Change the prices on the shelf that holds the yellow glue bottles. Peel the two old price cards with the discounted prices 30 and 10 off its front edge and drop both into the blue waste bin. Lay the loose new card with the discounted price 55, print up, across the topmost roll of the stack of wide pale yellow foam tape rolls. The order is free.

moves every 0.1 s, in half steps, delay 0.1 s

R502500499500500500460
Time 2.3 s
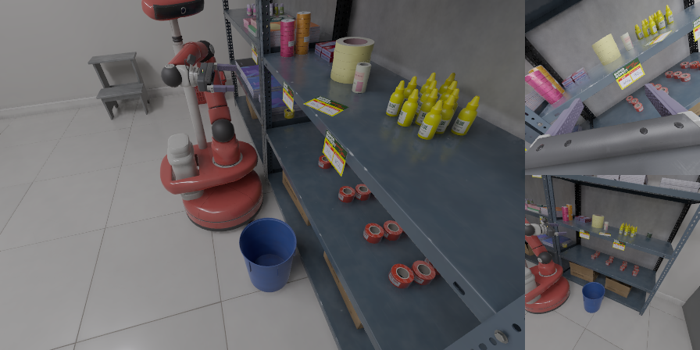C541 R472586486600507499497527404110e428585572

R501502496498500501460
R502504491493502504460
R501508483486502508460
R501512477479504513464
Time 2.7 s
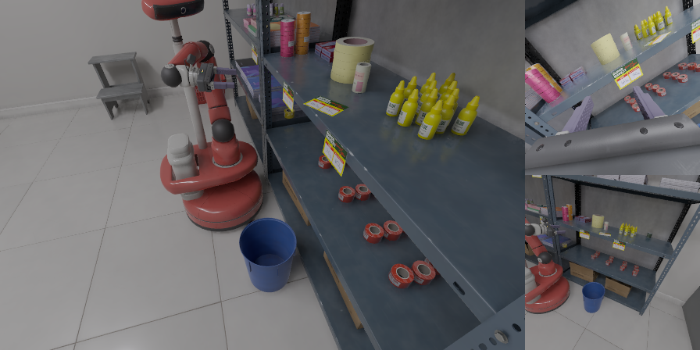C541 R472587484599510498495522402057e428585571

R503516468474504516500
R504518463470506519500
R505520461468506520500
R505520463467506521500
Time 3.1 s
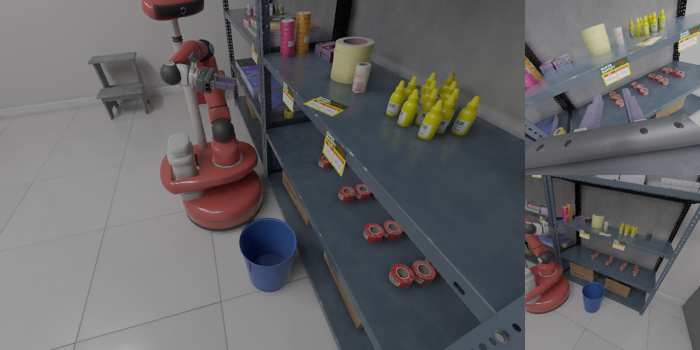C541 R473590477597521491490500400035e429583568

R507522462467506521500
R509522462467506523500
R511522461469504522500
R513524460469504522500
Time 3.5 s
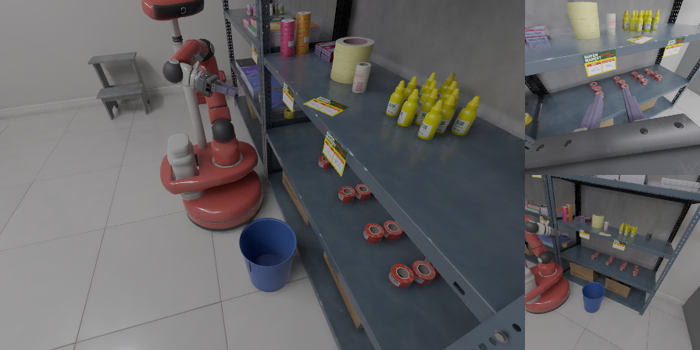C541 R474595469593533481489474404035e429582567

R515524460469506522500e512496498
R517524461467506523500e513498500
R519526461469504522500e510498499
R522526462469504522500
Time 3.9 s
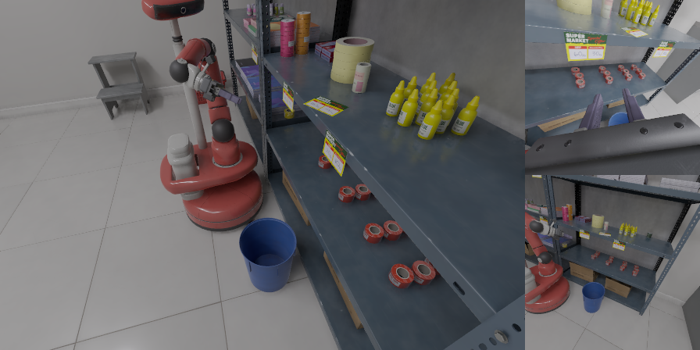C541 R477600461586541469492451413035e431581566

R522524462469504522500
R522524464470504524500
R524526461470506524500
R526524461470506524500
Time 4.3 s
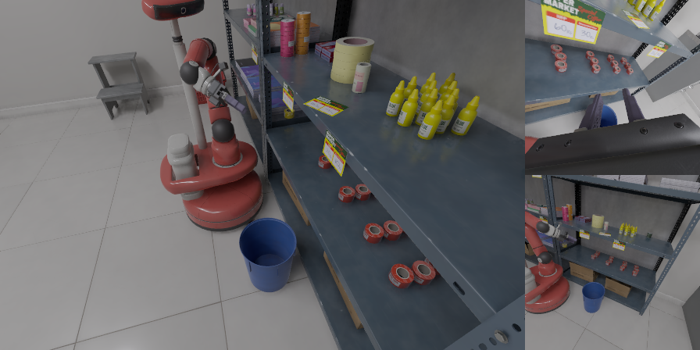C541 R482605453577547457500432426035e432581565

R528524462470504524500
R528524462470504524500
R528524462470504524500
R531524463470504524500
